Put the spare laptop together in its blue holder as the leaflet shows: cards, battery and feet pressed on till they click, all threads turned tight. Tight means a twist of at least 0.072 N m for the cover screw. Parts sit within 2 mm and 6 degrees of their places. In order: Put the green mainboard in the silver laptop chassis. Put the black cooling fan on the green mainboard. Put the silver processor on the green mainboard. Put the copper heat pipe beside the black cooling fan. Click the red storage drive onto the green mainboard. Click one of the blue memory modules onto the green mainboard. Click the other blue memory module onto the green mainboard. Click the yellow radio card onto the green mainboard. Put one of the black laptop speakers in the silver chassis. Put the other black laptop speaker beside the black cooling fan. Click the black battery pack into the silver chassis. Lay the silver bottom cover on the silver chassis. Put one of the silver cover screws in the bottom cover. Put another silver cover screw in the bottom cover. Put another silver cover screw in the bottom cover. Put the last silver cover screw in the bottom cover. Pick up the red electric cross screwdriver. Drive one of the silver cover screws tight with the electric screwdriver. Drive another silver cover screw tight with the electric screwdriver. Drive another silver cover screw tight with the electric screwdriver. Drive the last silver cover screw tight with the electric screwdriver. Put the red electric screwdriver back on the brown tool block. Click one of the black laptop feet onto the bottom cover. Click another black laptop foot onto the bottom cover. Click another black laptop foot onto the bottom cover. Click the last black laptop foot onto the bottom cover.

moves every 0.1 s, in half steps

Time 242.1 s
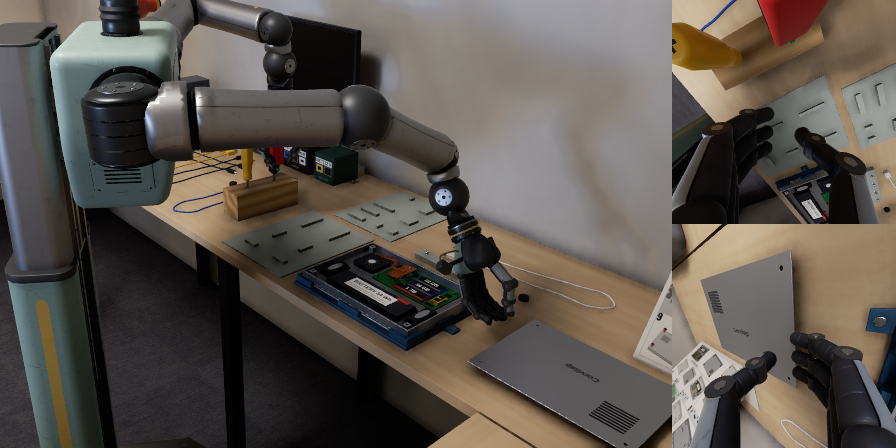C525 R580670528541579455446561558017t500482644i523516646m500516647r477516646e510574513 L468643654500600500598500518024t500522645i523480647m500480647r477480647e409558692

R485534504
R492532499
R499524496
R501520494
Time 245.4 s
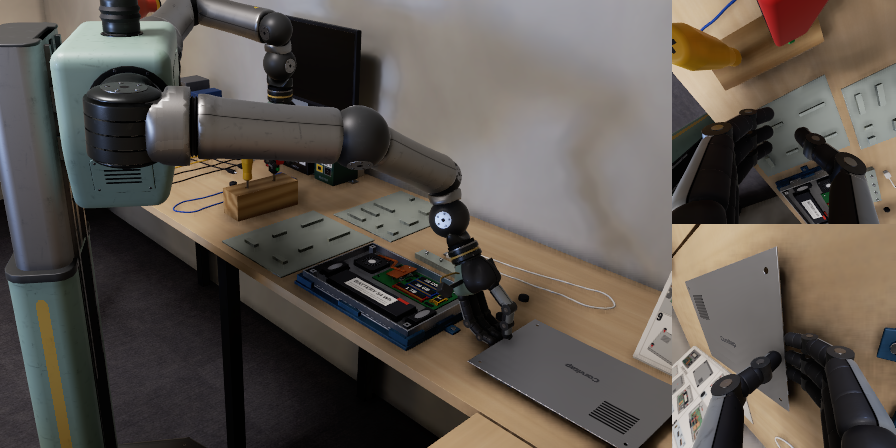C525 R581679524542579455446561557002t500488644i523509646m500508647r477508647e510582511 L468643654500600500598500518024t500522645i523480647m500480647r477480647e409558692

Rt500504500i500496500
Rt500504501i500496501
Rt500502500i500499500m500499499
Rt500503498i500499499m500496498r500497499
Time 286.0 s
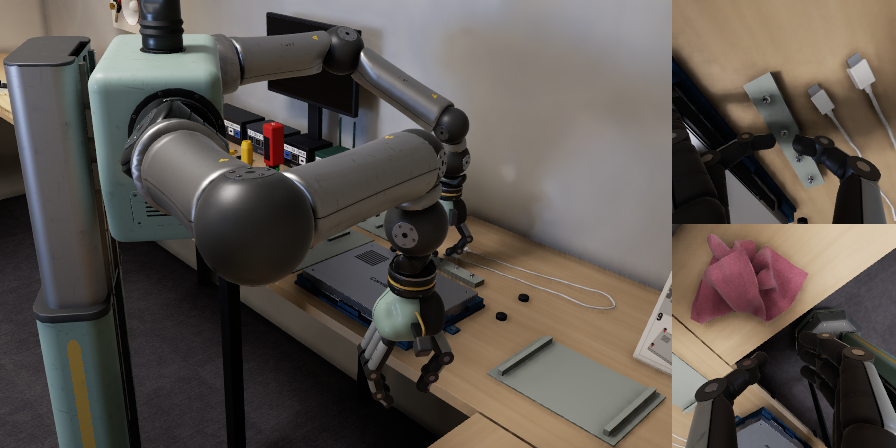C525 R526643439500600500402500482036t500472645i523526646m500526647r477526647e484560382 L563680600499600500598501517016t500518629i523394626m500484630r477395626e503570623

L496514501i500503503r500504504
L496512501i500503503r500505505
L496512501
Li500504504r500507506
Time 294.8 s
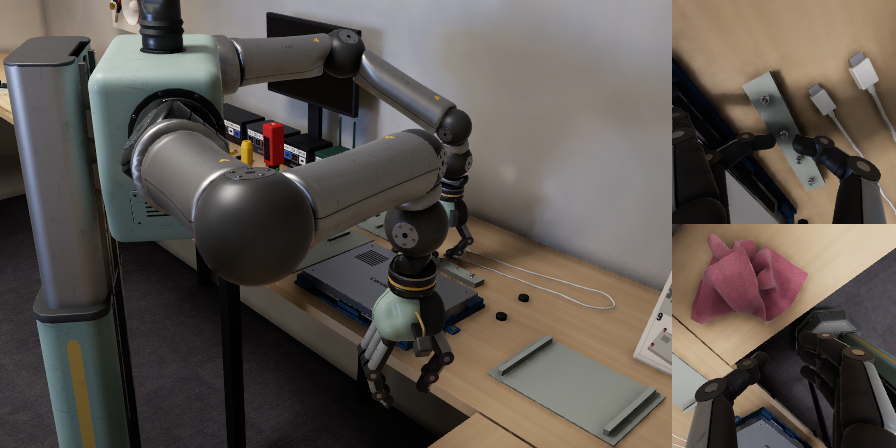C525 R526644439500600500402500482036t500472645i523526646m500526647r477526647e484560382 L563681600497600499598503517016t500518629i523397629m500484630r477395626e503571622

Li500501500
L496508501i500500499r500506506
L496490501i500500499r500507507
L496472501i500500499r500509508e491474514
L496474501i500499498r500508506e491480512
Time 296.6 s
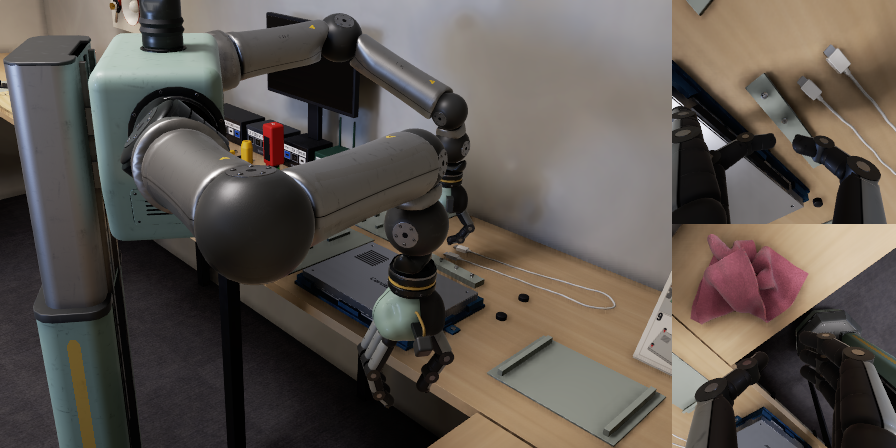C525 R526643439500600500402500482036t500472645i523526646m500526647r477526647e484559382 L563672599500600500600500493016t500518629i523401632m500484630r477399631e501563624

L498506501500568500500
L497510502500566500500e504504495
L497508502502566499500e503516498
L497508502502554499500
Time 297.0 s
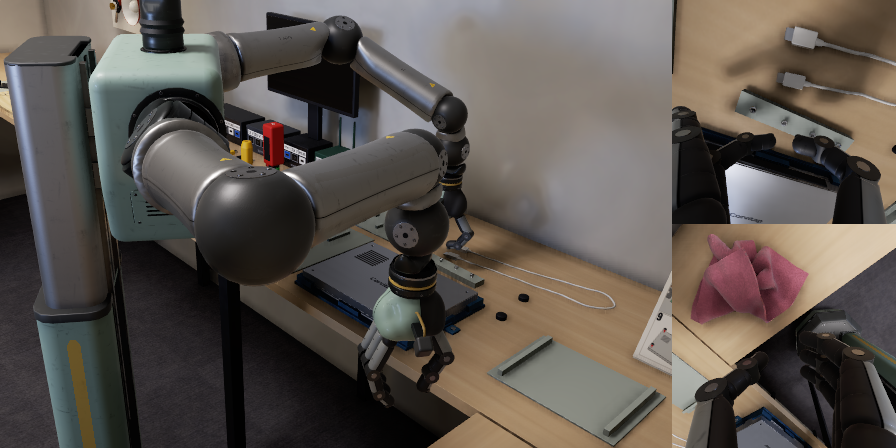C525 R526643439500600500402500482036t500472645i523526646m500526647r477526647e484560382 L563674600500600500585500447016t500518629i523401632m500484630r477399631e502564624

L497506502500540500500
L498502501500520500500
L497500500500506500500
hold
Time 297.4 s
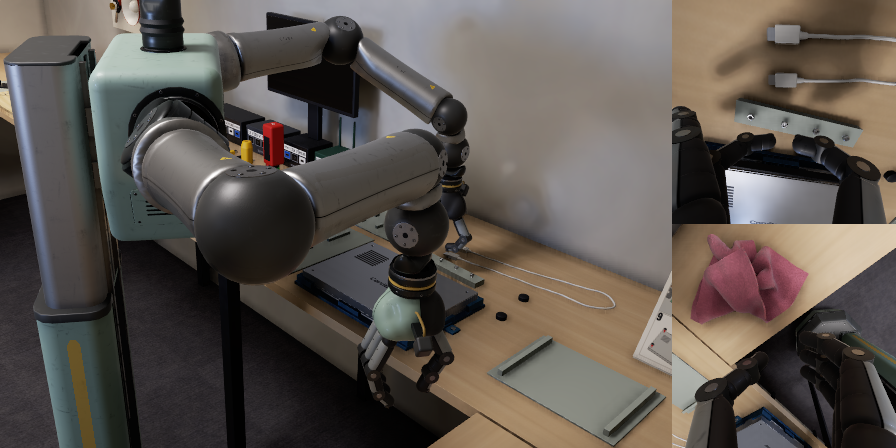C525 R526644439500600500402500482036t500472645i523526646m500526647r477526647e484559382 L563675599500600500577500436016t500518629i523401632m500484630r477399631e502565623

hold
hold
L497508502
L497516502
L498520501
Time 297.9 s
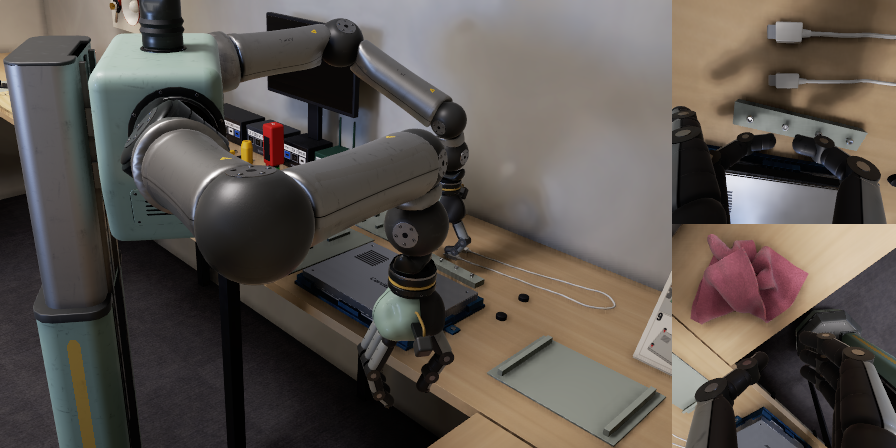C525 R526643439500600500402500482036t500472645i523526646m500526647r477526647e484559382 L562677600500600500577500436016t500518629i523401632m500484630r477399631e502566623

L498520501
L498516501
L498508501
L498506501
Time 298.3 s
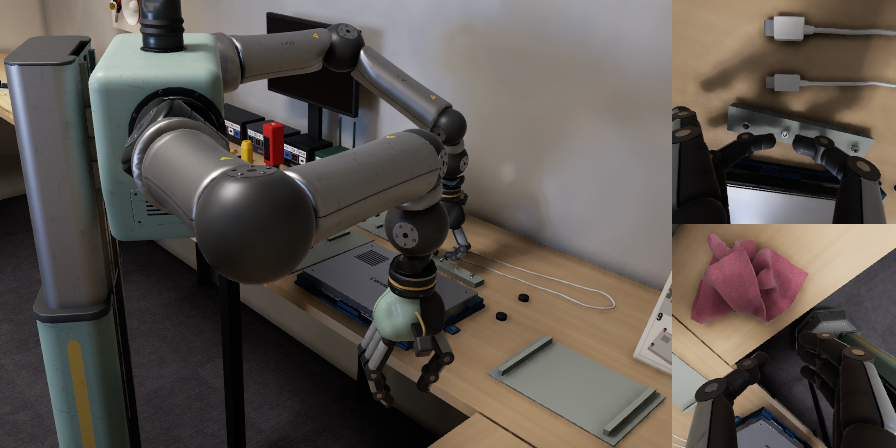C525 R526644439500600500402500482036t500472645i523526646m500526647r477526647e484559382 L563681600500600500577500436016t500518629i523401632m500484630r477399631e503568623

L497508502
L497506502
L498504501
hold
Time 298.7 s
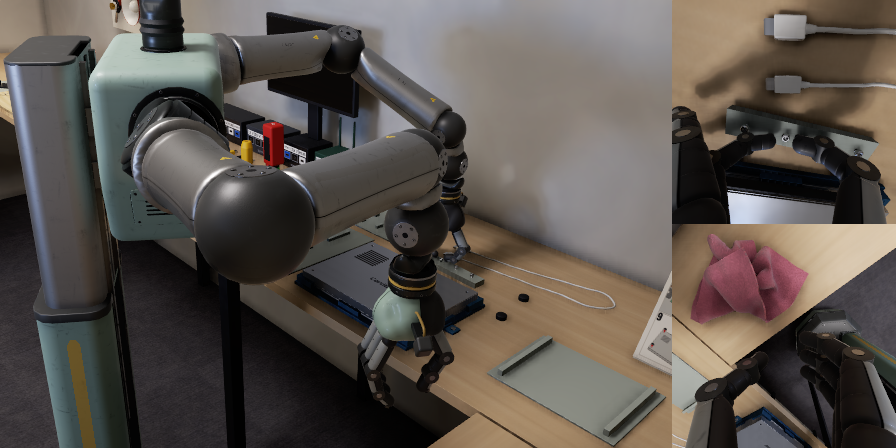C525 R526644439500600500402500482036t500472645i523526646m500526647r477526647e484559382 L563682600500600500577500436016t500518629i523401632m500484630r477399631e503569622

hold
L497498500
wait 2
Lt500499500i500496497m500502500r500498498
Lt500495500m500505500
hold
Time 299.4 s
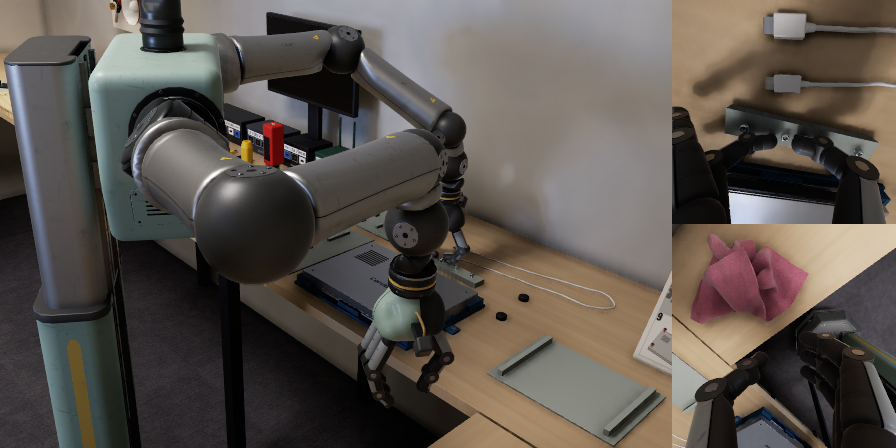C525 R526644439500600500402500482036t500472645i523526646m500526647r477526647e484559382 L562682600500600500577500436012t500516629i523398630m500486631r477400632e503569622

Lm500505500
Lt500496500m500505500
Lm500505500
Lt500497500m500505500
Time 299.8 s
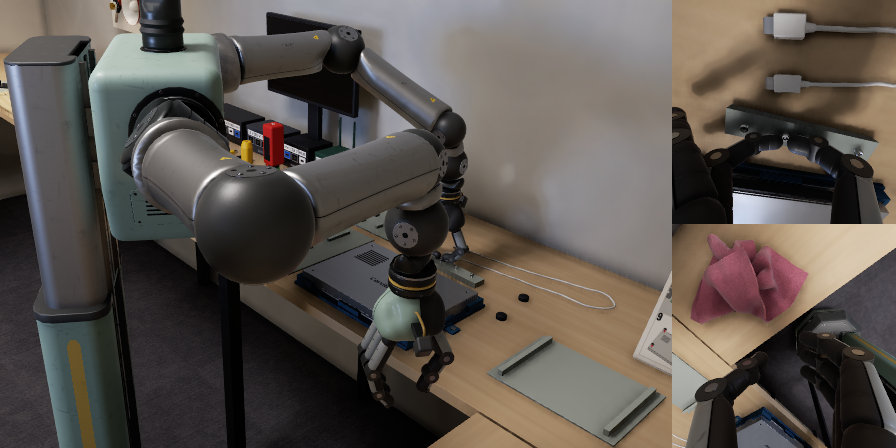C525 R526644439500600500402500482036t500472645i523526646m500526647r477526647e484559382 L562682600500600500577500436003t500512629i523397629m500492631r477400632e503569622

Lt500496500m500502500
Lt500499499i500501501m500503498r500498498
Lt500498497i500504504m500505496r500501501
Li500506505r500504503
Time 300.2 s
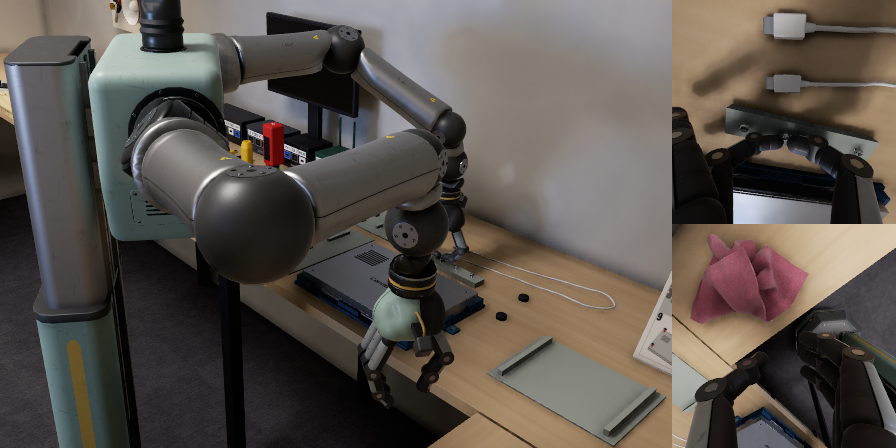C525 R526644439500600500402500482036t500472645i523526646m500526647r477526647e484559382 L562682600500600500577500436003t500513629i523399631m500492630r477401633e503569622

Lt500496498i500507506m500506497r500505504
Li500506505r500505504
Li500506505r500506504
hold
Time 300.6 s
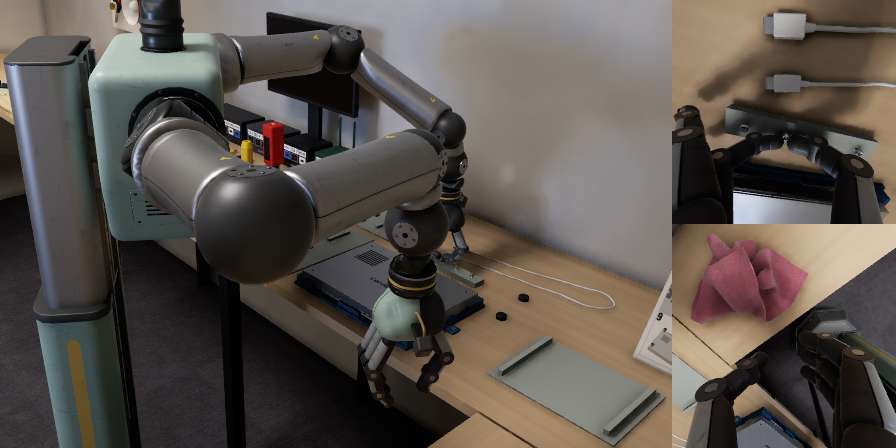C525 R526644439500600500402500482036t500472645i523526646m500526647r477526647e484559382 L562682600500600500577500436003t500512629i523406637m500492631r477408638e503569622

L498498501
L498496501r500504502
L498494501r500505503
L496492501
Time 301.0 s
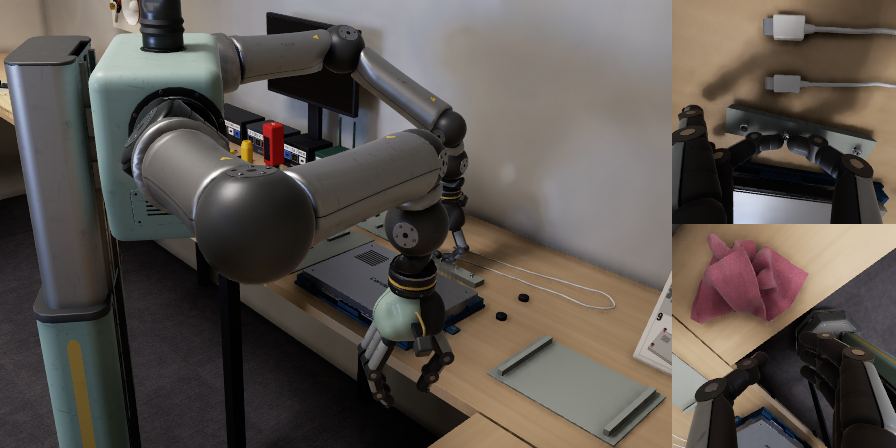C525 R526644439500600500402500482036t500472645i523526646m500526647r477526647e484559382 L563681600500600500577500436003t500512630i523408638m500492631r477413641e503569622

L496490501t500496497r500505503
L498488501
L498484501
L498484501
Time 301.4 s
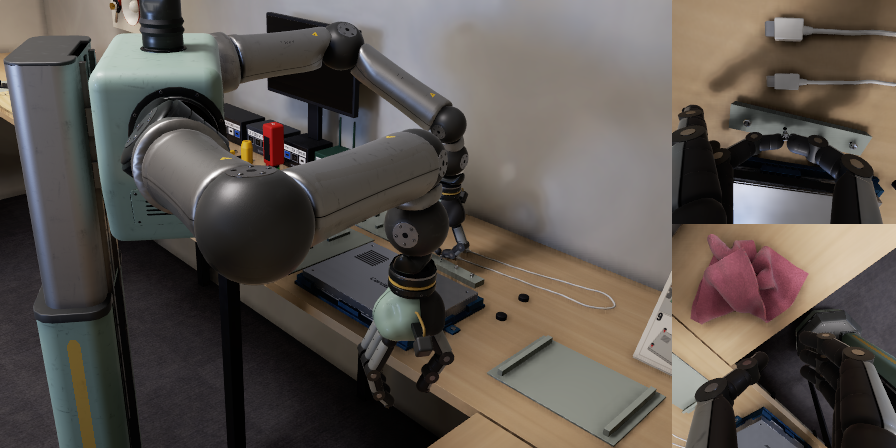C525 R526644439500600500402500482036t500472645i523526646m500526647r477526647e484559382 L562679600500600500577500436003t500512629i523408638m500492631r477417643e502567623

hold
L497496502
hold
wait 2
L498486501
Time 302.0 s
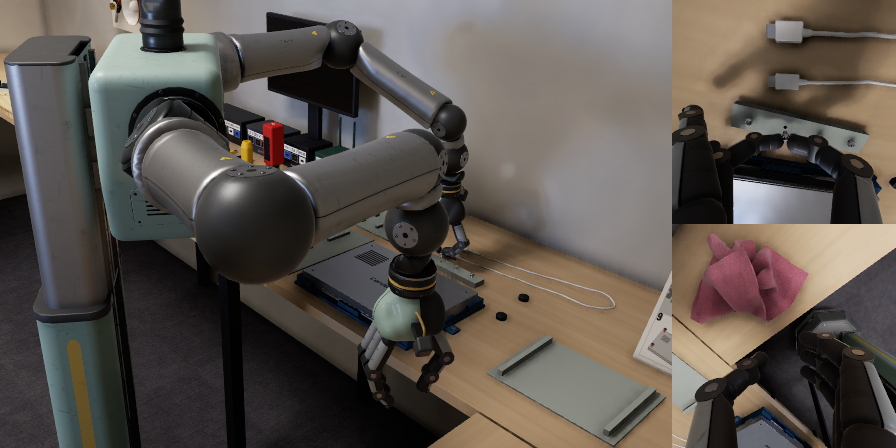C525 R526644439500600500402500482036t500472645i523526646m500526647r477526647e484559382 L562678600500600500577500436003t500512629i523408638m500492631r477417643e502567623

L496472501t500497498m500505498r500499499
L480456503i500499499r500498499
L459450508i500498499r500497498
L434454515m500504498r500496498
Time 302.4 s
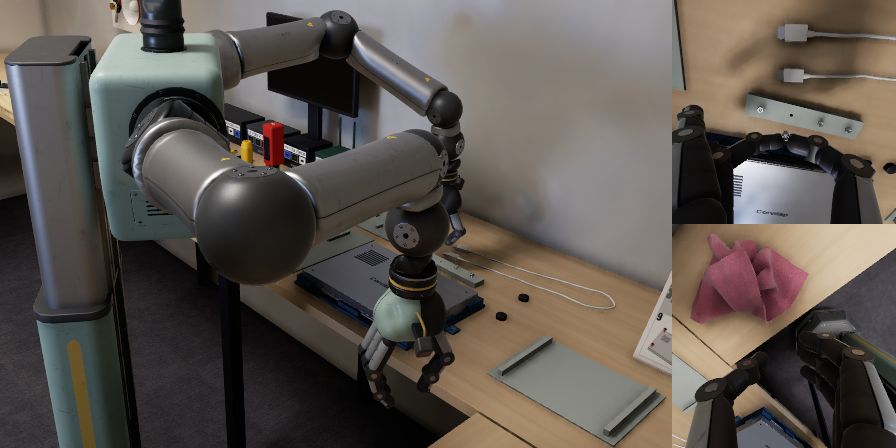C525 R526644439500600500402500482036t500472645i523526646m500526647r477526647e484559382 L558670600500600500577500436003t500512629i523408638m500492631r477415642e498561628

L416468518r500496498
L407484519i500499499r500497498
L404496519i500497498r500498498
L406508520
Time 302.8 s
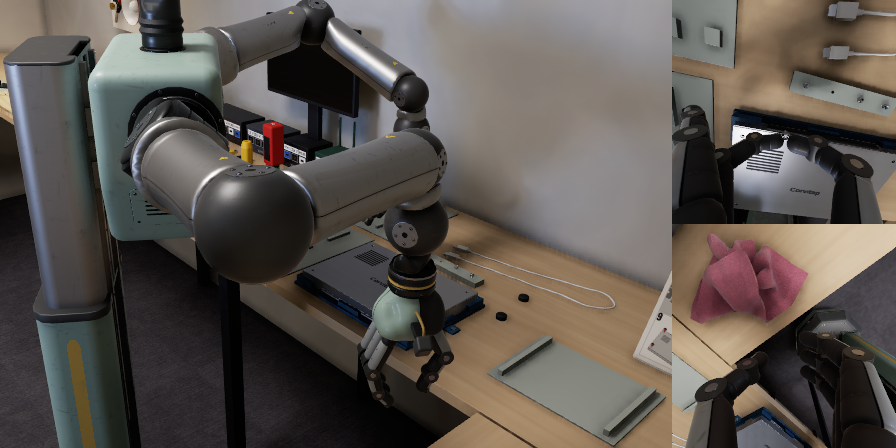C525 R526643439500600500402500482036t500472645i523526646m500526647r477526647e484559382 L539666604500600500577500436003t500512629i523408638m500492631r477412640e485558641

L409514518r500498499e443518547
L426516515e453524537
L446514511
L472506506
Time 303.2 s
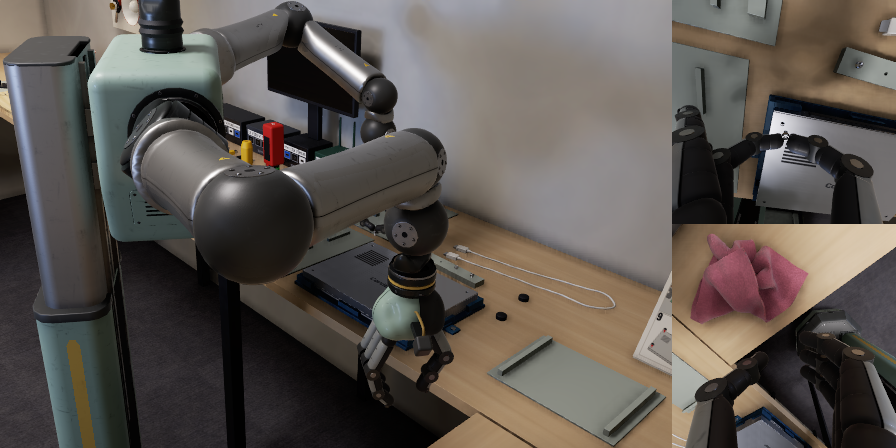C525 R526643439500600500402500482036t500472645i523526646m500526647r477526647e484560382 L524669607500600500577500436003t500512629i523406636m500492631r477410639e474562650

hold
hold
hold
hold
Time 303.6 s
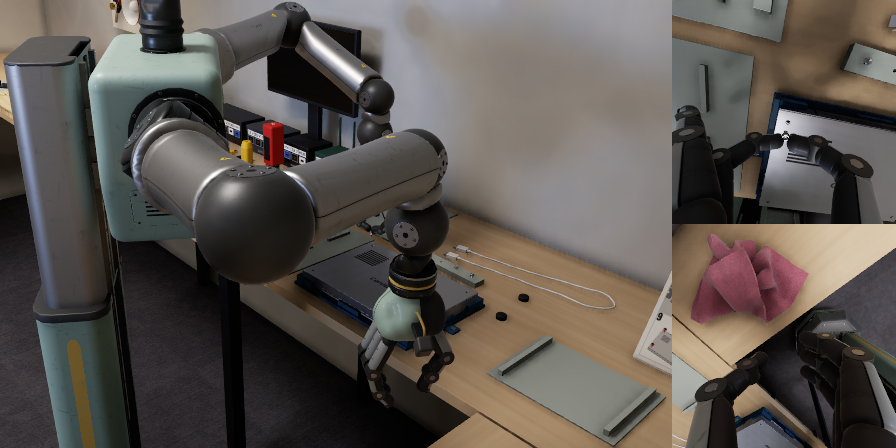C525 R526644439500600500402500482036t500472645i523526646m500526647r477526647e484560382 L522669608500600500577500436003t500512629i523406636m500492631r477410639e474562651

L502510499
L505522496
L504522495
L502514499
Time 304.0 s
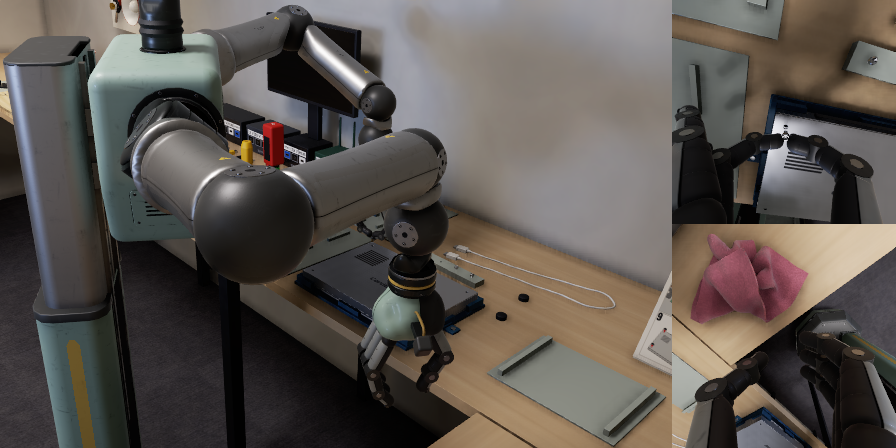C525 R526643439500600500402500482036t500472645i523526646m500526647r477526647e484560382 L523673607500600500577500436003t500512629i523405636m500492631r477410639e476564650

L497508500
L497506500
L497504500
hold
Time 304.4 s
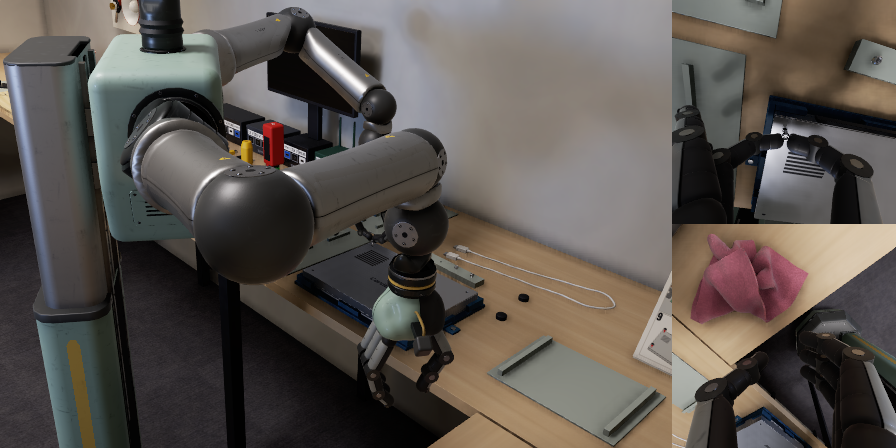C525 R526643439500600500402500482036t500472645i523526646m500526647r477526647e484560382 L523675607500600500577500436003t500512629i523405636m500492631r477410639e476564649

hold
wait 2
L498500501
L497500502
L497502502
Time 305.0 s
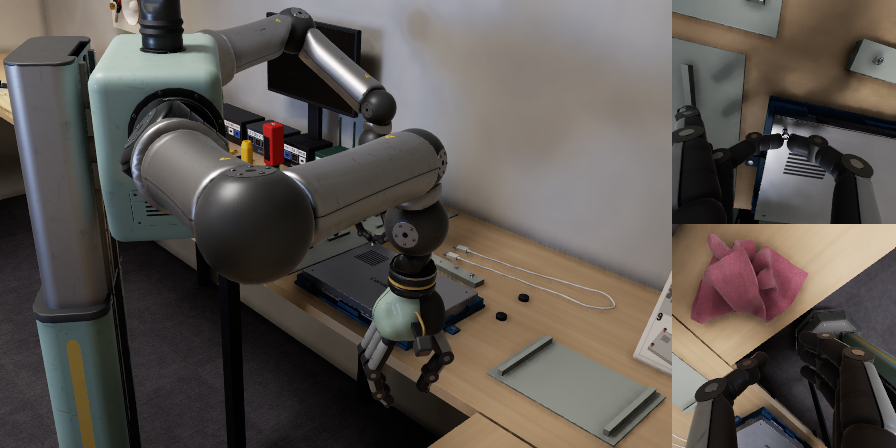C525 R526643439500600500402500482036t500472645i523526646m500526647r477526647e484560382 L523675607500600500577500436003t500512629i523405636m500492631r477410639e476565649

L498502501
L498502501
L500502500e500510503
L500502500e498514504
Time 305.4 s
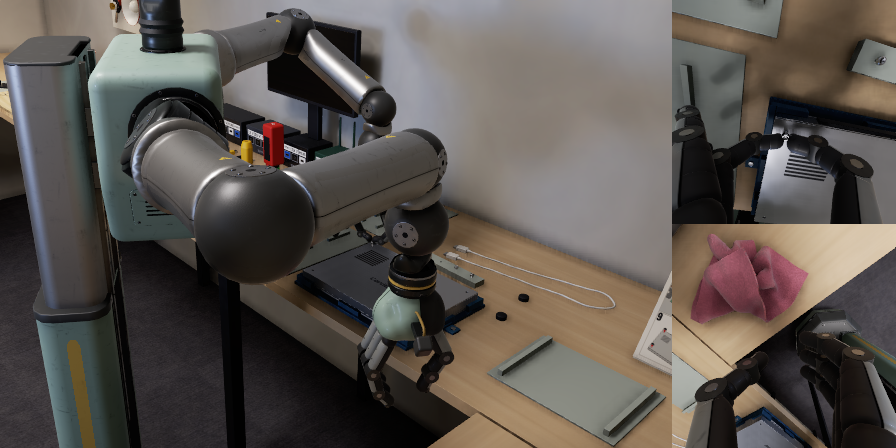C525 R526643439500600500402500482036t500472645i523526646m500526647r477526647e484559382 L523675607500600500577500436003t500512629i523405636m500492631r477410639e476566650

L498502501e500516500
L498502501
L498502501
L497502500
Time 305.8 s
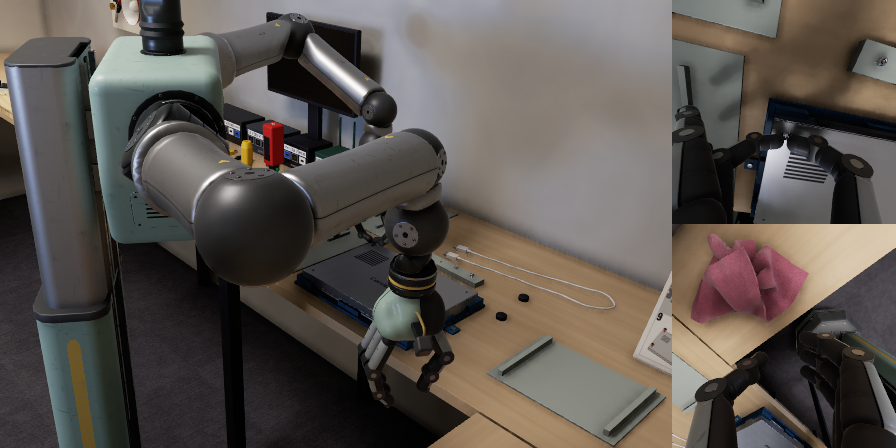C525 R526643439500600500402500482036t500472645i523526646m500526647r477526647e484560382 L524676607500600500577500436002t500512629i523405636m500492631r477410639e476568650

L497504500
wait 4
L496500501
hold
L497498500
L497496500
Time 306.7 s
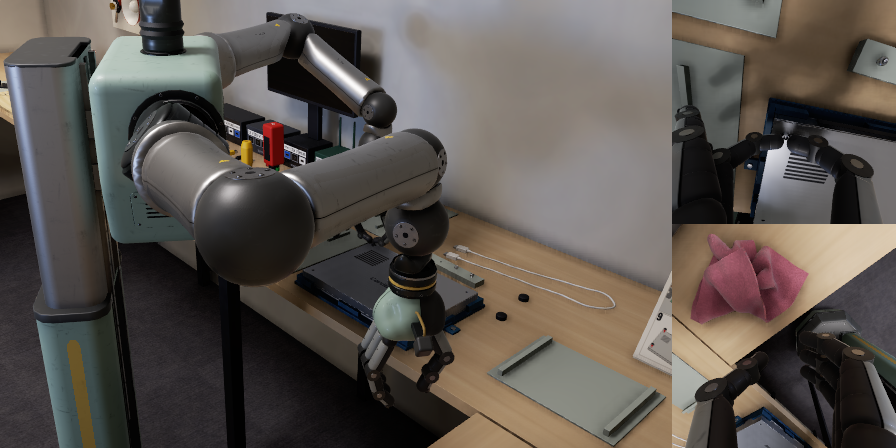C525 R526644439500600500402500482036t500472645i523526646m500526647r477526647e484560382 L524676607500600500577500436003t500512629i523405636m500492631r477410639e476568650

L497494500
L497492500
hold
L498496501
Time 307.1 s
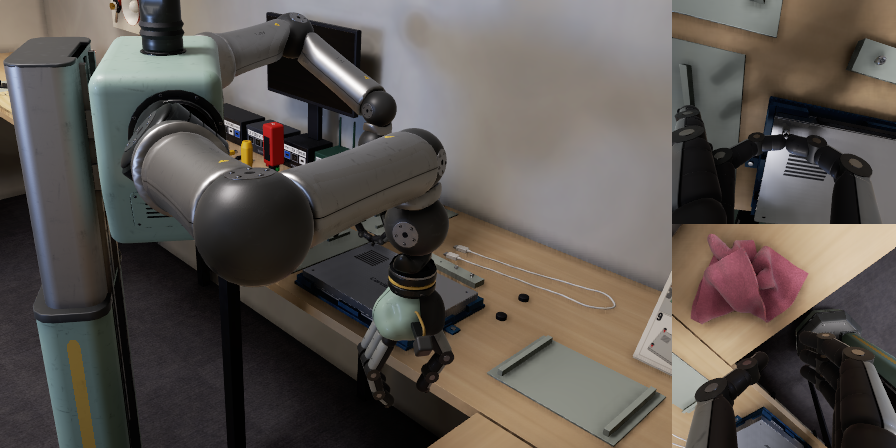C525 R526643439500600500402500482036t500472645i523526646m500526647r477526647e484560382 L523675607500600500577500436000t500510628i523405636m500495630r477410639e475567650

Lt500499500i500499499m500502499r500499499
Lt500499500
hold
Lm500502499
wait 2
Li500496497m500501500r500499500
Lt500502500m500496500r500495496
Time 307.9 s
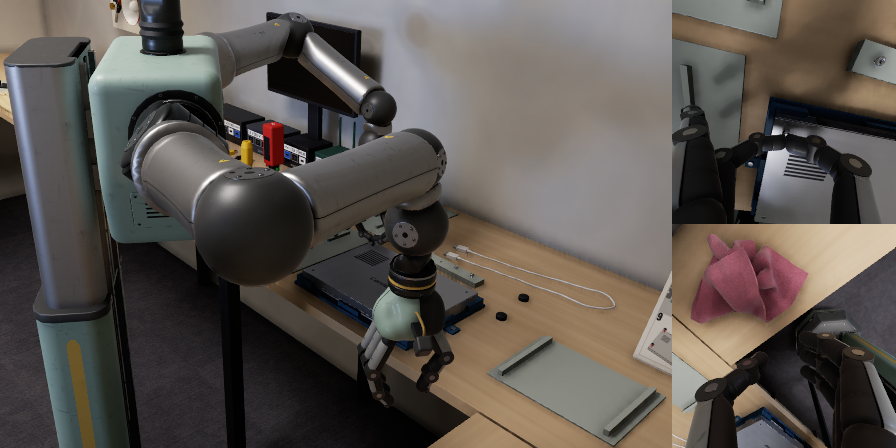C525 R526643439500600500402500482036t500472645i523526646m500526647r477526647e484560382 L523675607500600500577500436000t500510628i523407637m500495630r477408638e475567650

Lt500506501i500490492m500491501r500491493
Lt500507501i500493494m500490501r500490492
Li500494494
Lt500503500m500496500
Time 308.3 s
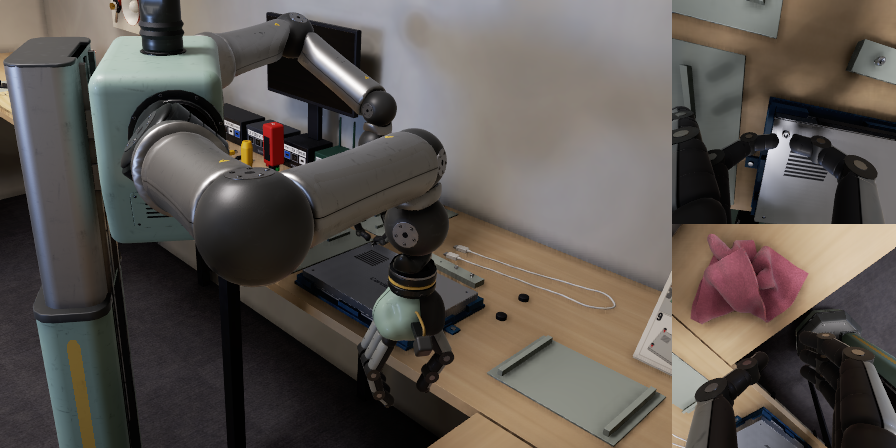C525 R526643439500600500402500482036t500472645i523526646m500526647r477526647e484560382 L523675607500600500577500436012t500516629i523401632m500486631r477398630e475567650

Li500496496
Li500496496
L498496501i500496496
L498490501
L497490500
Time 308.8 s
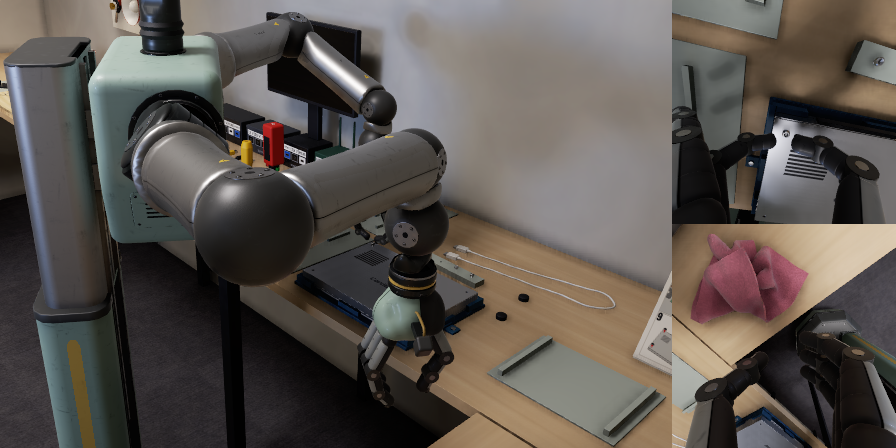C525 R526643439500600500402500482036t500472645i523526646m500526647r477526647e484560382 L523675607500600500577500436015t500517629i523402633m500485631r477397629e475567650

L497494500
Li500496496
hold
hold
L500488500t500501500m500499500
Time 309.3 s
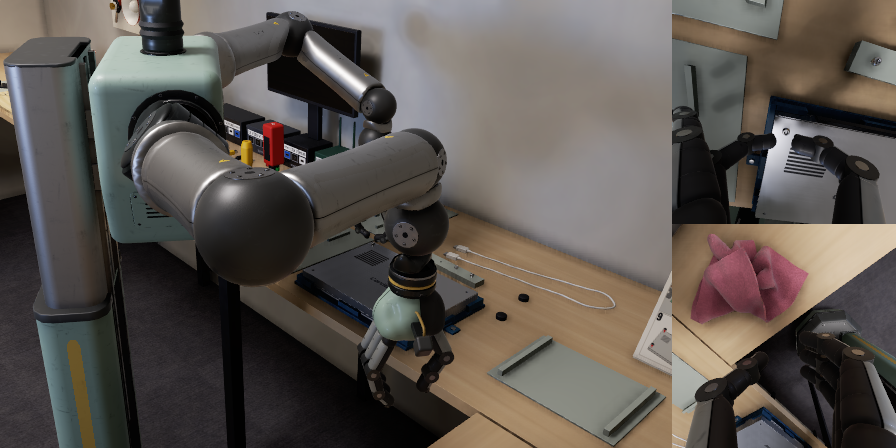C525 R526643439500600500402500482036t500472645i523526646m500526647r477526647e484560382 L523674607500600500577500436015t500517629i523402633m500485631r477397629e475567650

L507478500i500494494
L534486499
L564500499
L583508501i500496496
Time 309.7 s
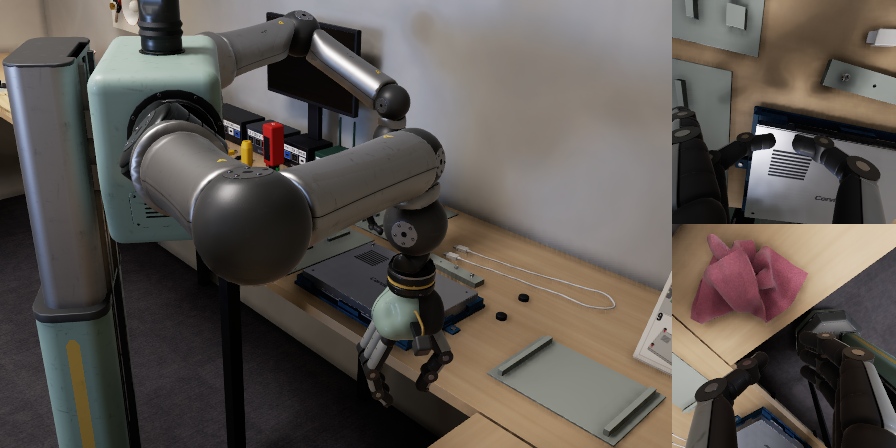C525 R526643439500600500402500482036t500472645i523526646m500526647r477526647e484560382 L533672607500600500577500436016t500518629i523401632m500484631r477397629e479566647

L583508501
L583508501
L578508501e555506449
L563506501e543504458
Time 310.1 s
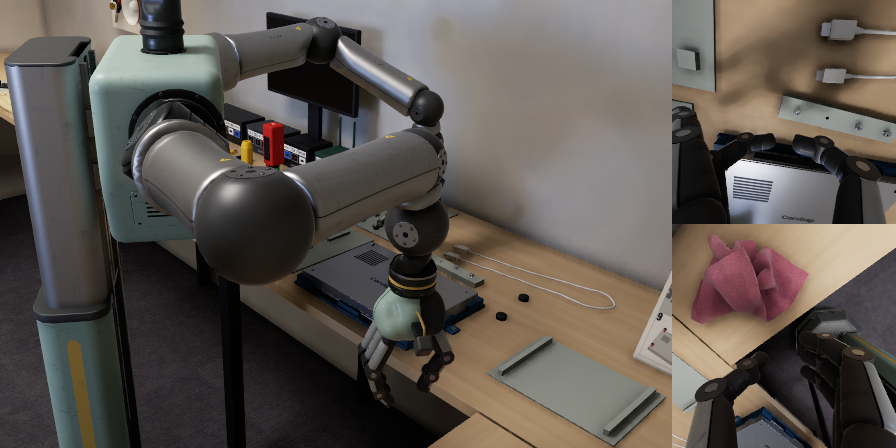C525 R526643439500600500402500482036t500472645i523526646m500526647r477526647e484560382 L550674607499600500577500436016t500518629i523402633m500484631r477397629e491567637

L543506501i500496496e530506470
L521504502
hold
L498498501
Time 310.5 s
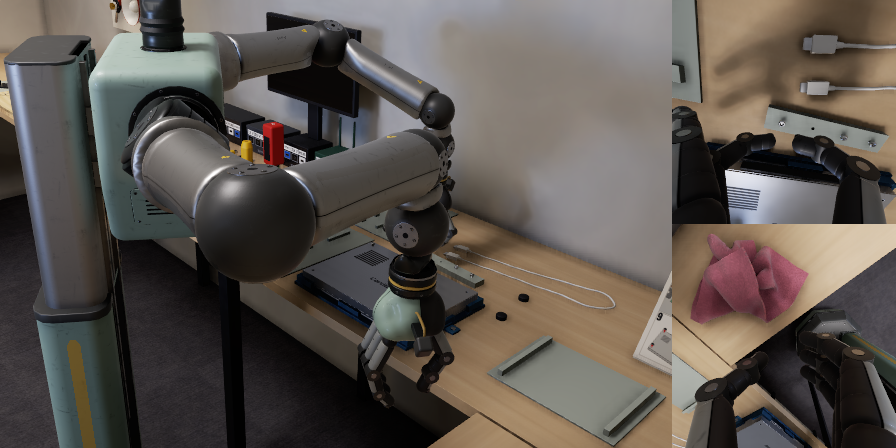C525 R526644439500600500402500482036t500472645i523526646m500526647r477526647e484559382 L556675607500600500577500436016t500518629i523402633m500484631r477397629e495568633

Li500496496
hold
hold
L495508504
L495516506i500496496
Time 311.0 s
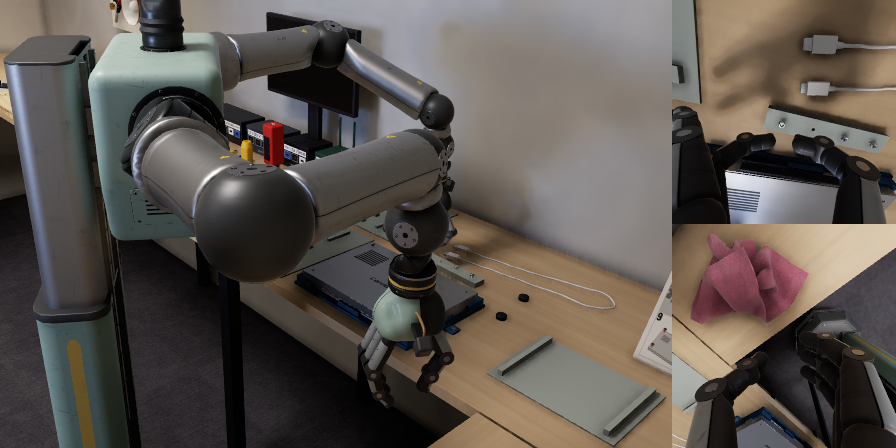C525 R526644439500600500402500482036t500472645i523526646m500526647r477526647e484559382 L556676608500600500577500436016t500518629i523402633m500484631r477397629e495568633

L493520508
L495518506i500494494
L496514505
L498510501
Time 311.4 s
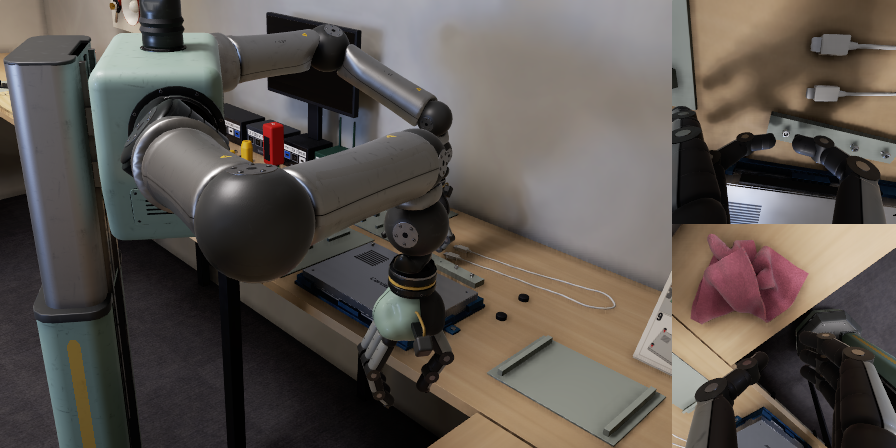C525 R526643439500600500402500482036t500472645i523526646m500526647r477526647e484559382 L555680609500600500577500436016t500518629i523401632m500484631r477397629e495571633

L497508500i500496496
L497508500
L497506500
L498504501
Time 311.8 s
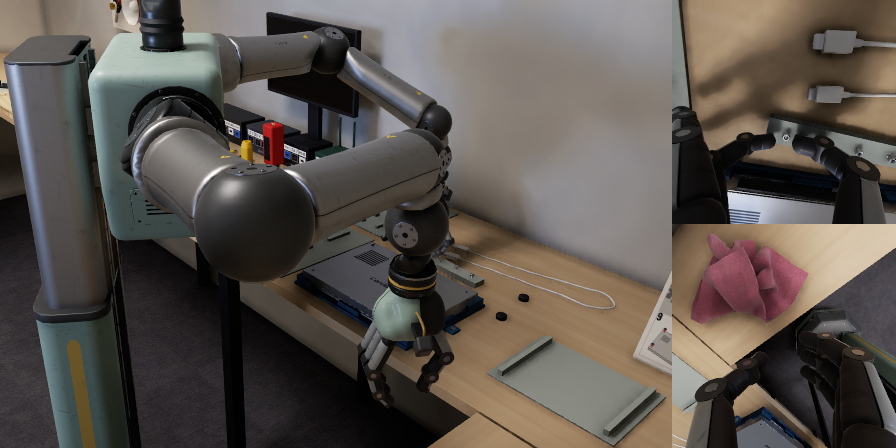C525 R526643439500600500402500482036t500472645i523526646m500526647r477526647e484559382 L555682608500600500577500436016t500518629i523402633m500484631r477397629e495572633

hold
Li500496496
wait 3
Lt500497500m500504500
Lt500495500m500505500
Lm500505500
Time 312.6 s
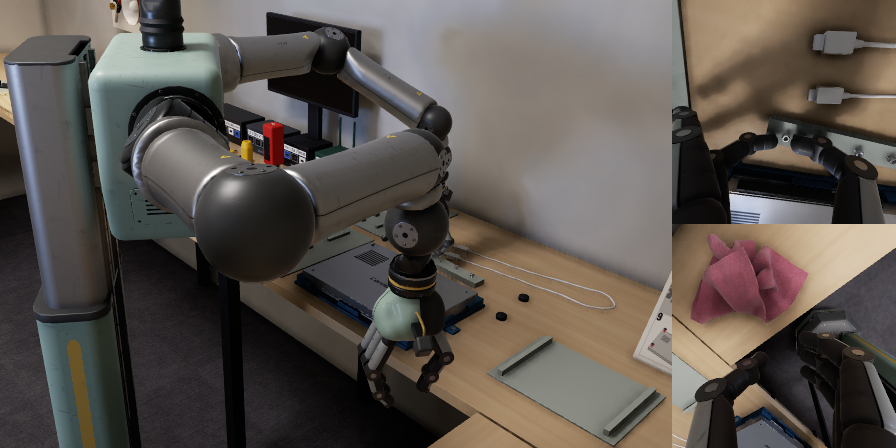C525 R526643439500600500402500482036t500472645i523526646m500526647r477526647e484559382 L555682609500600500577500436010t500515629i523402633m500487631r477397629e495572633

L497498500t500496500m500505500
Lt500497500m500505500
Lt500497500m500505500
Lt500496500m500505500
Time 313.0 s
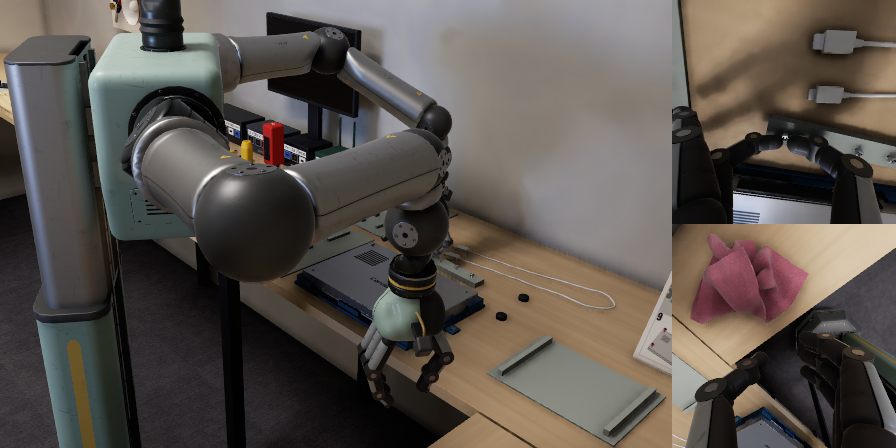C525 R526643439500600500402500482036t500472645i523526646m500526647r477526647e484559382 L555682608500600500577500436003t500512629i523402633m500492631r477397629e495572633

Lt500501500m500501500
Lt500499498i500497497m500504497r500502501
Lt500498497i500501500m500506496r500505504
Li500503502m500505497r500506505
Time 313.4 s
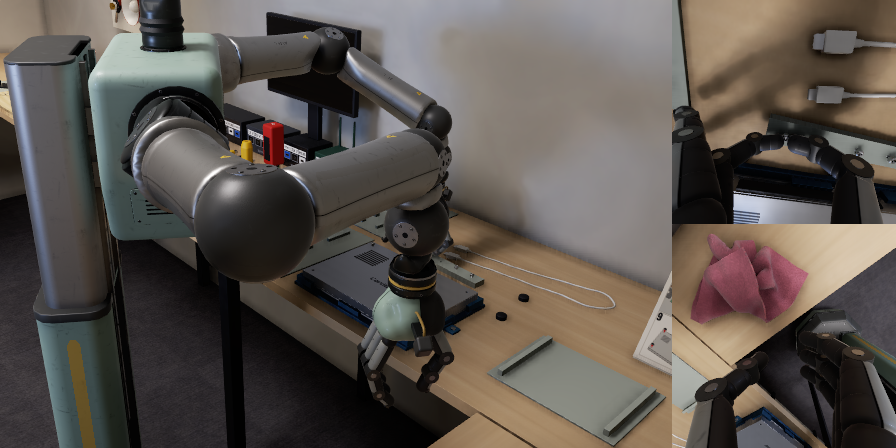C525 R526644439500600500402500482036t500472645i523526646m500526647r477526647e484559382 L555682608500600500577500436003t500513629i523403634m500492631r477400631e495572633

Lt500496498i500503502m500505497r500506505
Li500502501r500506505
Lr500506505
Li500498499r500507505
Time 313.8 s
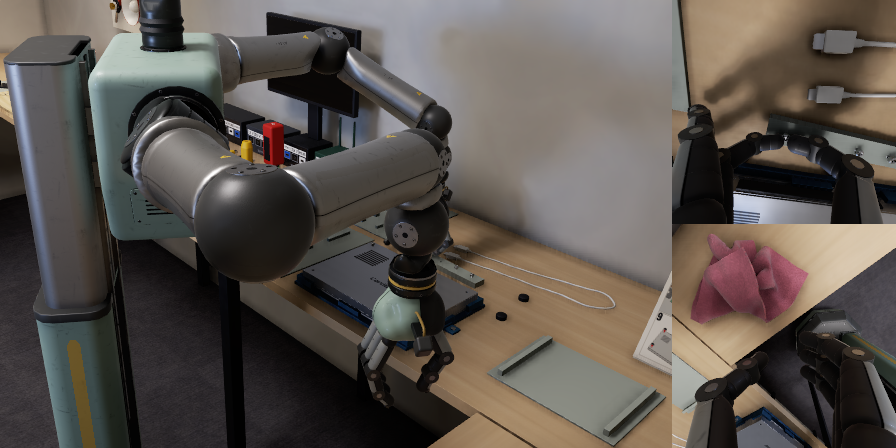C525 R526643439500600500402500482036t500472645i523526646m500526647r477526647e484559382 L555682608500600500577500436003t500513629i523412641m500492631r477407637e495572633

L498496501
L498494501r500502501
L498492501r500502501
L497492500r500503501
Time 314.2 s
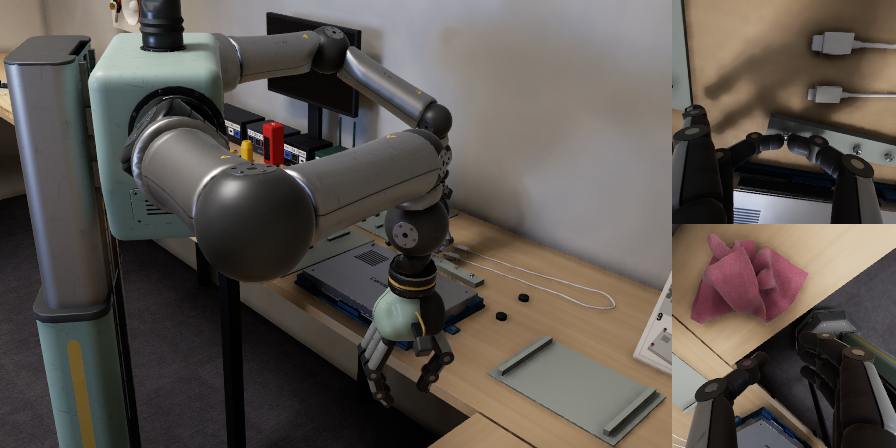C525 R526643439500600500402500482036t500472645i523526646m500526647r477526647e484559382 L555681609500600500577500436003t500513629i523410639m500492631r477411640e495572633

L497490500
L498486501r500504502
L498484501r500504502
L497488500
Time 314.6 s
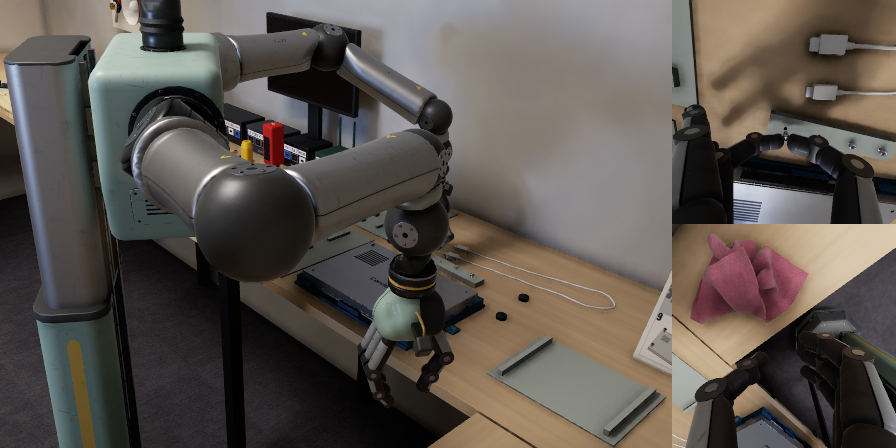C525 R526643439500600500402500482036t500472645i523526646m500526647r477526647e484559382 L555678608500600500577500436003t500513629i523410639m500492631r477416642e495570634

hold
L498496501
hold
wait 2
L498480501
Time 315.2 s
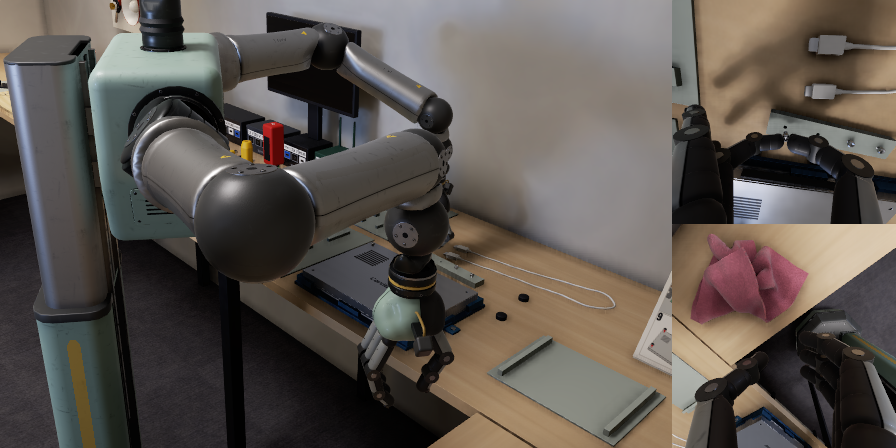C525 R526643439500600500402500482036t500472645i523526646m500526647r477526647e484559382 L555678608500600500577500436003t500513629i523410639m500492631r477417643e495570634

L498460501t500497498m500504498r500499499
L498444501i500498498r500497499
L496442501i500497498r500496498
L497464500i500496497r500496498
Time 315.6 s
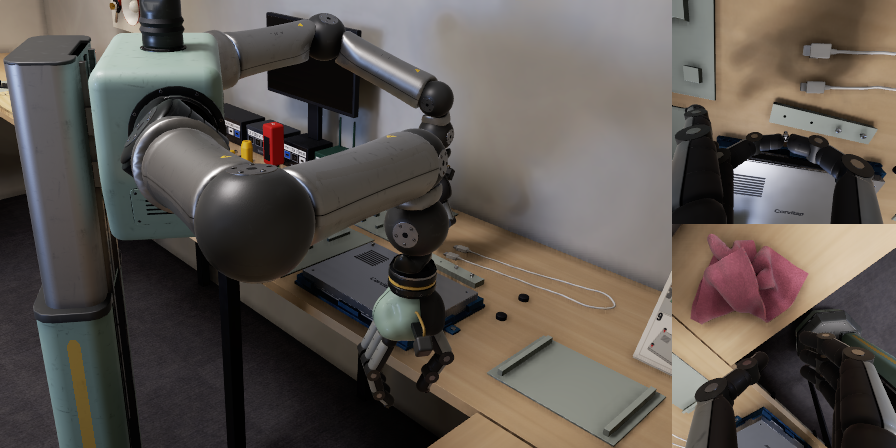C525 R526643439500600500402500482036t500472645i523526646m500526647r477526647e484559382 L555669609500600500577500436003t500513629i523410639m500492631r477416642e493564635

L497486500t500497499r500497498
Lr500497498
Li500497497
Lr500498499
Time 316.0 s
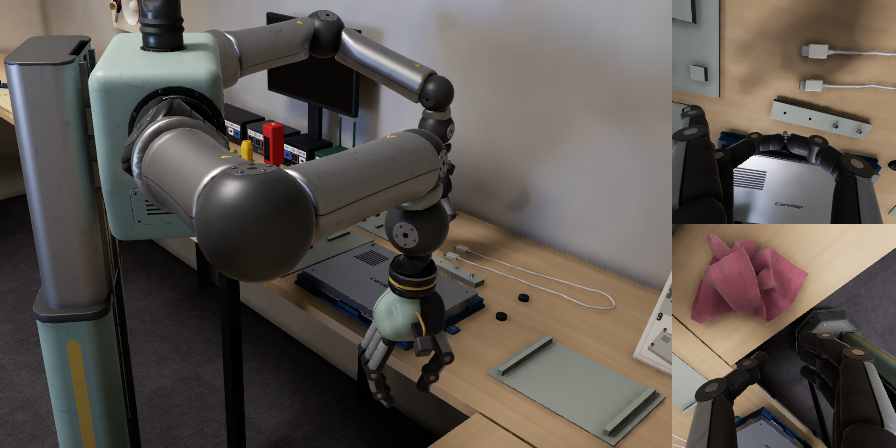C525 R526644439500600500402500482036t500472645i523526646m500526647r477526647e484559382 L555666608500600500577500436003t500513629i523408638m500492631r477412639e493564635

hold
Li500496497
Li500495496m500503498 B499500500
B491502500
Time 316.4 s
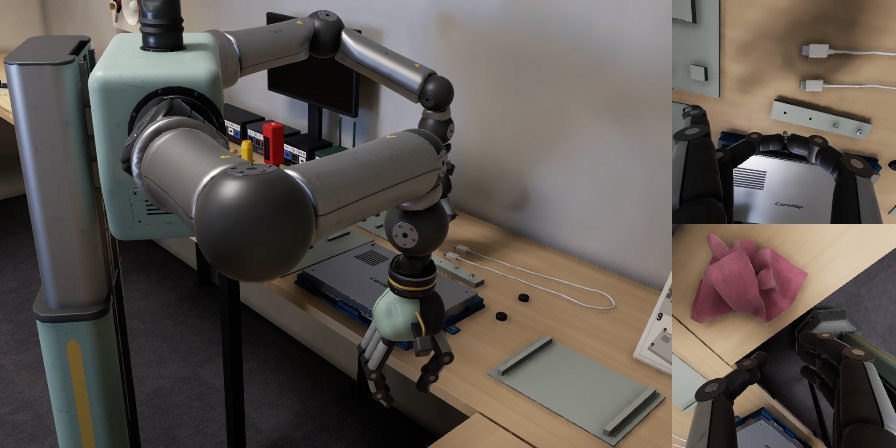C525 R526644439500600500402500482036t500472645i523526646m500526647r477526647e484559382 L555666608500600500577500436003t500512629i523409638m500492631r477410639e493564635

B479505500
B472506500
B476505501
hold
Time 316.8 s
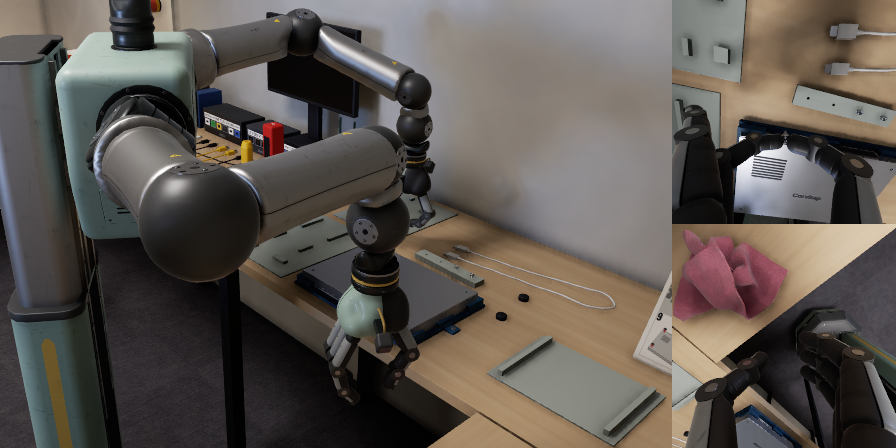C525 R513643440500600500402501482036t500472645i523526646m500526647r477526647e473559382 L543665609501600500577499436003t500512629i523409638m500492631r477410639e482563636

hold
hold
hold
hold
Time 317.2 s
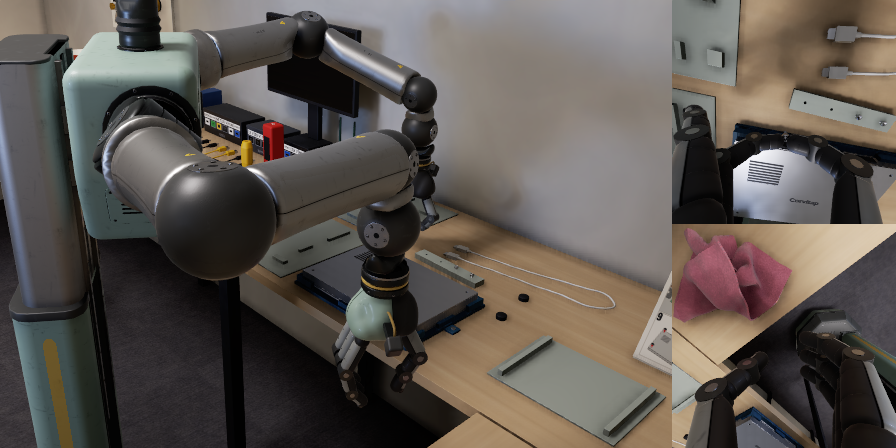C525 R517644439499600500402499482036t500472645i523526646m500526647r477526647e474559382 L546667609499600500577501436003t500512629i523409638m500492631r477410639e483564635

hold
hold
hold
hold
